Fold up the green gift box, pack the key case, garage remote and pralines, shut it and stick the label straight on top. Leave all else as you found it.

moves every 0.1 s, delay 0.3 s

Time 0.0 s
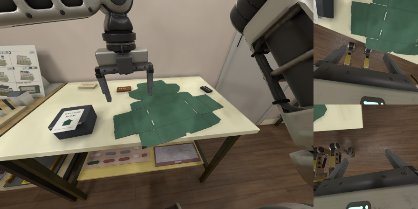C538 R622559306500600500595500530110e551496307 L486548315500600500595500530110e428503273 E484537

hold
R500498500 L500498500
R500492500e500492500 L500492500e500492500
R500483500e500483500 L500483500e500483500
R500477500e500478500 L500477500e500478500
R500473500e500477499 L500473500e501477499
R500476500e500478499 L500476500e501478500
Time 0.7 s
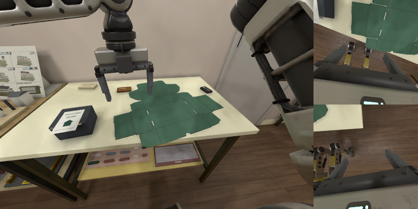C538 R622558306500600500595500530110e551497307 L486547315500600500595500530110e428504273 E484537

R500479500e500479500 L500479500e500479500
R500480500e500480500 L500481500e500479500
R500481500e500480500 L500481500e500480500
R500481500e500480500 L500480500e500480500
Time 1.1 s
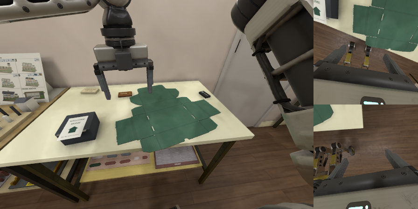C538 R622557306500600500595500530110e551495306 L486546315500600500595500530110e428503273 E484537

R500483500e500481501 L500483500e499481501
R500489500e501484502 L500489500e498485501
hold
hold
